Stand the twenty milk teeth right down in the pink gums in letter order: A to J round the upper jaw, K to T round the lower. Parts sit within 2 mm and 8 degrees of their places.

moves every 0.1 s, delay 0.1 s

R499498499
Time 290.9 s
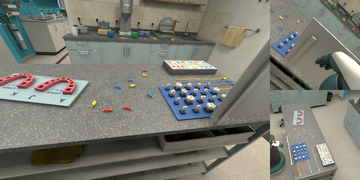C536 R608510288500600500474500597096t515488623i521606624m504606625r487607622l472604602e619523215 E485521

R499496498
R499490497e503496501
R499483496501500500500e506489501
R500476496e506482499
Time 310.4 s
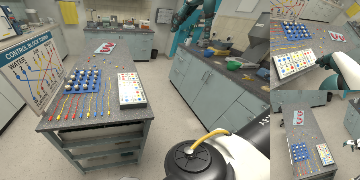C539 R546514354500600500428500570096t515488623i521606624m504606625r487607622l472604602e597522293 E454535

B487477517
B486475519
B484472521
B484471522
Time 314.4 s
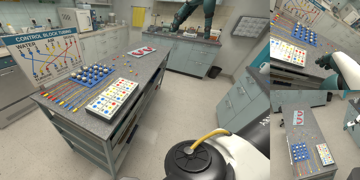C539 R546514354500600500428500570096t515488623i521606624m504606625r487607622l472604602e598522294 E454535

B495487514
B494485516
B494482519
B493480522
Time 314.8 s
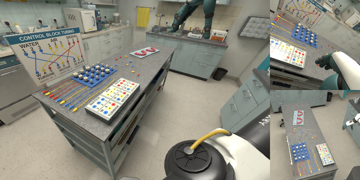C539 R546514354499600500428500570096t515488623i521606624m504606625r487607622l472604602e597522293 E454535

B492477525
B492475527
B491472529
B491470531
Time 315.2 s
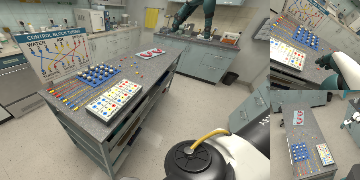C539 R546514354500600500428500570096t515488623i521606624m504606625r487607622l472604602e597522293 E454535

B490469534
B489467536
B489465537
B488463539
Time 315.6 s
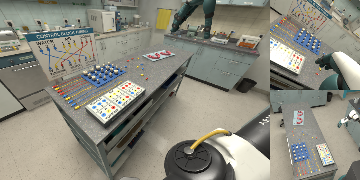C539 R546514354500600500428500570096t515488623i521606624m504606625r487607622l472604602e597522292 E454535

B488461541
B488461542
B487459544
B487459544
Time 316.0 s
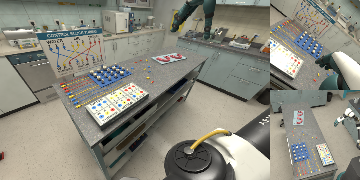C539 R546514354500600500428500570096t515488623i521606624m504606625r487607622l472604602e597522292 E454535

B487458544
B486457546
B486457546
B487457545
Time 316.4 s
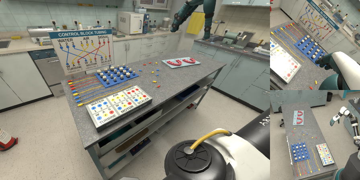C539 R546514354500600500428500570096t515488623i521606624m504606625r487607622l472604602e597522291 E454535

B487456546
B487457546
B487458546
B487458545
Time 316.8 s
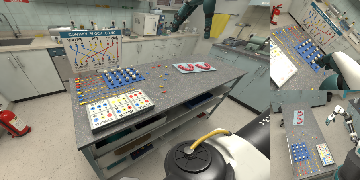C539 R545514354500600500428500570096t515488623i521606624m504606625r487607622l472604602e597522291 E454535

B487458544
B487459543
B487460542
B488463540
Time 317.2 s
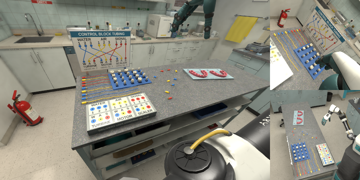C539 R545514354500600500428500570096t515488623i521606624m504606625r487607622l472604602e597522294 E454535

B488464539
B489465538
B490467535
B490468533
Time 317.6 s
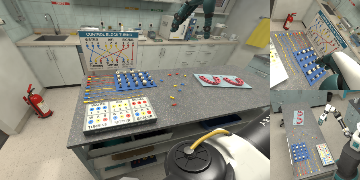C539 R545514354500600500428500570096t515488623i521606624m504606625r487607622l472604602e597522292 E454535

B490470532
B491473529
B492476526
B493478524
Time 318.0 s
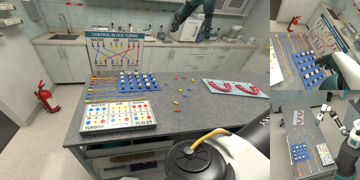C539 R545514354499600500428500570096t515488623i521606624m504606625r487607622l472604602e597522292 E454535

B493480522
B494483518
B495485516
B496488513
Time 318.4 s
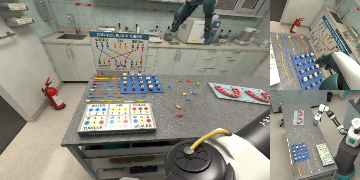C539 R545514354500600500428500570096t515488623i521606624m504606625r487607622l472604602e597521293 E454535

B497491510
B498494507
B499496504
hold
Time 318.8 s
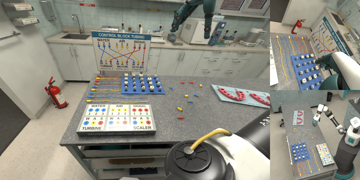C539 R545514354500600500428500570096t515488623i521606624m504606625r487607622l472604602e598521293 E454535

hold
hold
hold
hold
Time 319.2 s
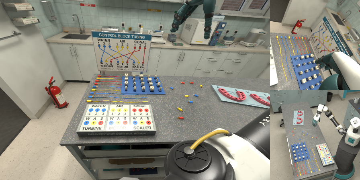C539 R545514354500600500428500570096t515488623i521606624m504606625r487607622l472604602e598522294 E454535

hold
Ri498500500m500487500r500495501
Ri496500500m500461491r500472499l501485506
Ri495500500m501443468r501440477l505454502
Rm502453453r502441452l507436478
Ri498500500m502476459r504465447l506452454
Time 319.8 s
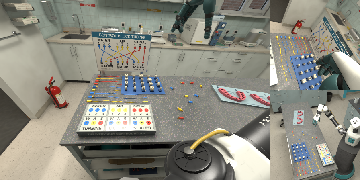C539 R545514354500600500428500570083t515488623i518606624m504568616r486575620l473586609e598522294 E454535

Rm501494478r502491466l504479458
Rl501499476
hold
Rr500500499
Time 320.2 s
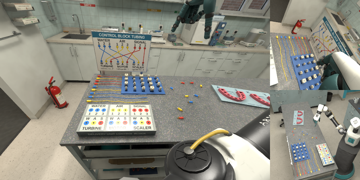C539 R545514354500600500428500570072t515488623i516605624m506544575r490540567l478538563e598522294 E454535

R500498502
R502499508502500501500
R505500514503500501500
R508500521504500501500
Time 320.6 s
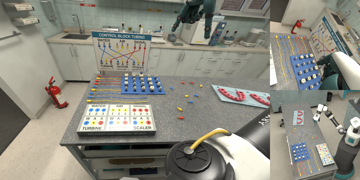C539 R546514356499600501428499570072t515488623i516605624m506544575r490540566l478539560e598523295 E454535

R511502527504500502500
R512505532505500502500
R514509537505501501500
R514513541505502501500
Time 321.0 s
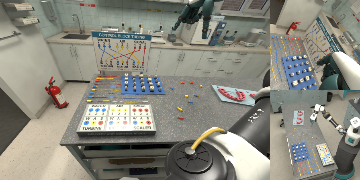C539 R551516367496600507428492569072t515488623i516605624m506544575r490540566l478539560e596529303 E454535

R514518543504502501500
R512524545503502500500
R510529545502502498500
R506535544501502497500e474529532
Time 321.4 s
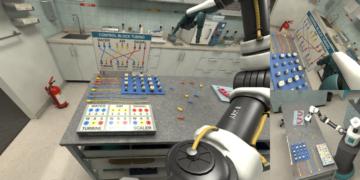C539 R558526389494599512431487571072t515488623i516605624m506544575r490540566l478539560e588543318 E454535

R502540542500502497500e469531533
R496543538498501496500e467528529
R493545533496500494500e467525525
R489545528496500493500e466521522
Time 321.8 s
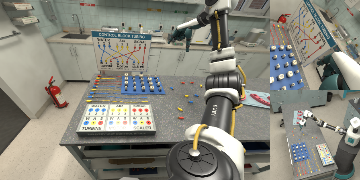C539 R559542405498599511431491572072t515488623i516605624m506544575r490540566l478539560e578552328 E454535

R486544522495499493500e467520519
R484541517495498493500e467517516
R483536513495497493500
R483531509495497493500
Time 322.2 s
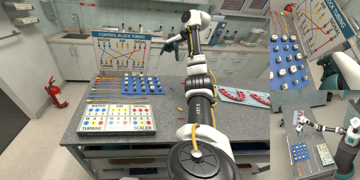C539 R553563416508600502429504571072t515488623i516605624m506544575r490540566l478539560e561562338 E454535

R484526505496497494500
R487519502497498495500
R491513500498499497500
R495507499499499498500
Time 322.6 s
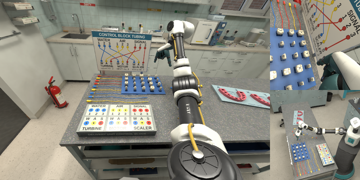C539 R548574419515599497428514568072t515488623i516605624m506544575r490540566l478539560e554565340 E454535

hold
hold
hold
hold
hold
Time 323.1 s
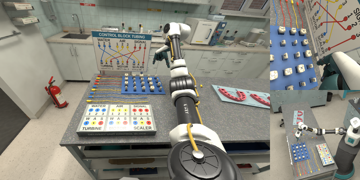C539 R547576419517598496427516567072t515488623i516605624m506544575r490540566l478539560e552566340 E454535

R499497496
R499496495
hold
hold
hold
